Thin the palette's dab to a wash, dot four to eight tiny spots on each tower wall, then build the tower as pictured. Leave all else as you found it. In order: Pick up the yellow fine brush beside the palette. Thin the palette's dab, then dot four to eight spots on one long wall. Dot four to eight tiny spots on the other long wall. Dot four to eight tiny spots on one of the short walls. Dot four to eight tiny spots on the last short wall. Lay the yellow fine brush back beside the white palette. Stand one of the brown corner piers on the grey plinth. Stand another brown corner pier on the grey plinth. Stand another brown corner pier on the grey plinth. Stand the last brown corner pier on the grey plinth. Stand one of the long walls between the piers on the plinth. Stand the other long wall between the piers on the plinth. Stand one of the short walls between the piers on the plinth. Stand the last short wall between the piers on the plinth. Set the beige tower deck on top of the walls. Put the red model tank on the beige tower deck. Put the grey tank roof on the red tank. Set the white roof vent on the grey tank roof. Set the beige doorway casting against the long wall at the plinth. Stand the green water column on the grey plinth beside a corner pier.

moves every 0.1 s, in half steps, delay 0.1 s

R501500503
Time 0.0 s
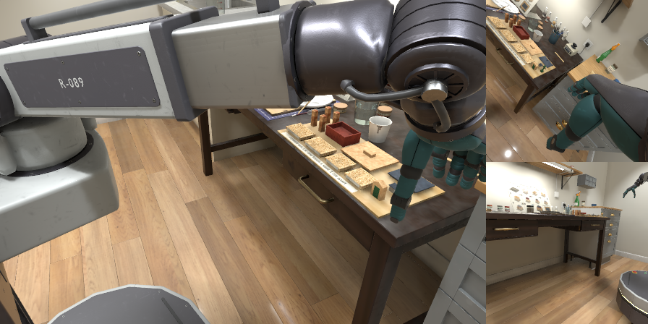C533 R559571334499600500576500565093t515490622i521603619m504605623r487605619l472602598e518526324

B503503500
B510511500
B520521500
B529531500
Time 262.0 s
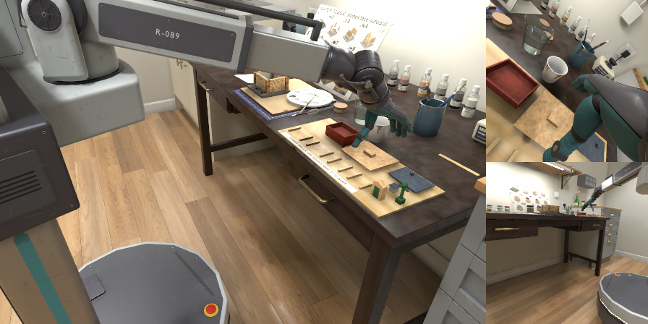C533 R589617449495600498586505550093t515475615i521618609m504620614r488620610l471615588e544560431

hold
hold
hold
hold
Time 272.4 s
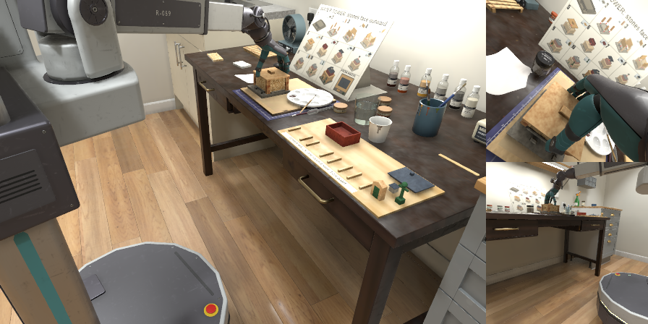C533 R527612572493600501587506550093t516486621i521599621m504596623r488596620l472591603e495556534

R503488499t499496497i500504497m500504500r500504500l500503498
R503480499t500498498i500502498m500503500
R503476499t500501500i500503499m500505500r500504500l500504498
R502478501i500503500m500508499r500507499l499506497
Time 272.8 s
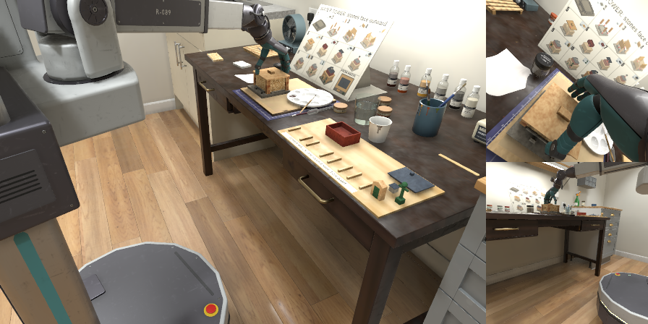C533 R527609572493600500587506550093t515483618i521602618m504600623r488600620l472595602e494553534

R502484501t500503502i500504500m500508498r500509498l500506497
R503490499i500503499r500506498l500507495
Rl500506496
R503500499
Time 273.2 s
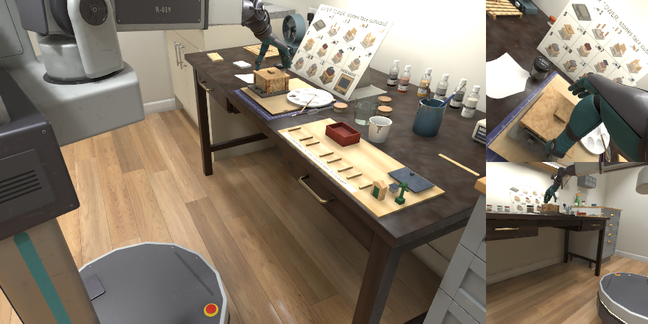C533 R527606572493600501587506550093t515486620i522607618m504608621r488609618l472601598e494550534

hold
hold
Rt499500500
Ri499500500m500499500
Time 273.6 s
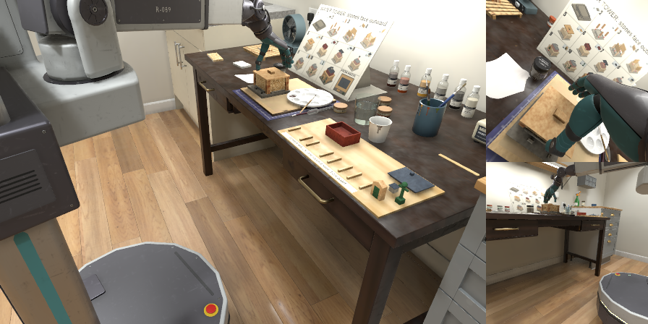C533 R527606572493600501587506550093t516486620i522607617m504609621r488609617l472606596e495550534

Ri498499501m499488502r500493502l500498501
Rt500502501i496498501m500458495r500469503l501483507
Rt500503502i495496502m501437477r501439487l504454505
Rt500503502m502445467r503435465l508437485
